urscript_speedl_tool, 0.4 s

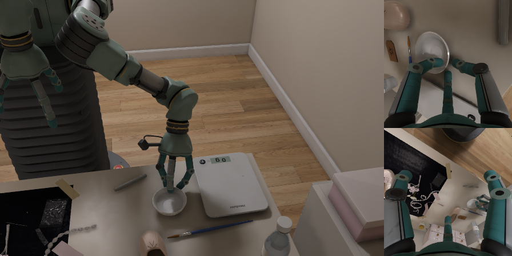R -345 488 664, 0 100 0, 98 0 19, 142, tips 0 -82 147, 71 41 147, -71 41 147. L -34 732 642, -7 88 -47, -79 24 56, 22, tips 0 17 147, 17 -10 146, -17 -10 146. Camera 761, 2 64 77, 100 -3 0

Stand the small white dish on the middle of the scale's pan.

speedl(in_tool([0.000, 0.000, 0.000, 0.00, 0.00, 0.00]), a=5) # right
rq_move(0) # right
set_thumb([0.000, 0.000, 0.000]) # right
set_index([0.000, 0.000, 0.000]) # right
set_middle([0.000, 0.000, 0.000]) # right
speedl(in_tool([0.000, 0.002, 0.001, 0.00, 0.00, 0.00]), a=5) # left
rq_move(240) # left
set_thumb([0.000, -0.015, 0.000]) # left
set_index([-0.011, 0.006, 0.000]) # left
set_middle([0.011, 0.005, 0.000]) # left
